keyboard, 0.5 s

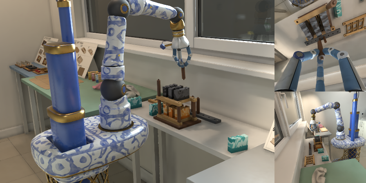R 213 333 1633, 13 99 9, 30 -13 95, 11, tips 0 -11 145, 14 8 145, -12 7 145. Base. Camera 627, -1 27 96, 100 5 0

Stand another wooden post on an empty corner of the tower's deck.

> a29 r40 s95 z7
